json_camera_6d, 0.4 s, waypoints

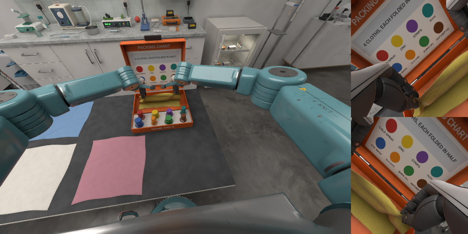R 2 -141 662, -1 55 84, -14 -83 54, 0, tips 12 41 123, 21 49 125, 3 52 124. L -176 -122 646, -1 54 84, 14 83 -53, 0, tips 13 -37 126, 22 -49 125, 4 -49 125. Base. Head -8 52. Camera 524, 0 -62 -79
{"right": {"position": [0.002, -0.141, 0.662], "rotation": [-0.990, 0.113, -0.082, -0.140, -0.828, 0.543], "gripper": 0.000, "thumb": [0.012, 0.041, 0.123], "index": [0.021, 0.049, 0.125], "middle": [0.003, 0.052, 0.124]}, "left": {"position": [-0.176, -0.122, 0.646], "rotation": [0.990, -0.112, 0.084, 0.140, 0.834, -0.534], "gripper": 0.000, "thumb": [0.013, -0.037, 0.126], "index": [0.022, -0.049, 0.125], "middle": [0.004, -0.049, 0.125]}, "base": [0.000, 0.000, 0.000], "head": [-0.139, 0.907]}

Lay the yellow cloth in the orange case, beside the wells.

{"right": {"position": [0.001, -0.142, 0.663], "rotation": [-0.990, 0.111, -0.085, -0.139, -0.830, 0.539], "gripper": 0.000, "thumb": [0.019, 0.068, 0.110], "index": [0.019, 0.029, 0.115], "middle": [0.004, 0.045, 0.120]}, "left": {"position": [-0.177, -0.123, 0.648], "rotation": [0.990, -0.112, 0.084, 0.140, 0.834, -0.535], "gripper": 0.000, "thumb": [0.019, -0.073, 0.109], "index": [0.018, -0.027, 0.114], "middle": [0.005, -0.038, 0.119]}, "base": [0.000, 0.000, 0.000], "head": [-0.139, 0.907]}
